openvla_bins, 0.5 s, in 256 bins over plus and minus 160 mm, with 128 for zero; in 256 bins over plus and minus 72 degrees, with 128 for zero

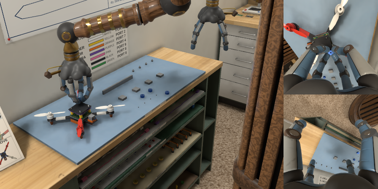R 342 -269 1546, 4 87 49, -83 30 -47, 195, tips 0 -110 179, 109 0 179, 0 109 179, -109 0 179. L -265 14 1287, 4 87 49, -99 -2 12, 14, tips 0 17 179, 17 -1 178, 0 -17 179, -17 0 179. Base. Camera 1598, -3 -87 -49

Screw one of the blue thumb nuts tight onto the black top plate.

128 128 128 128 128 128 255 128 128 128 128 128 128 128 128 128 128 128 128 128 130 130 128 128 128 0 128 128 128 128 128 128 128 128 128 128 128 128 128 128 128
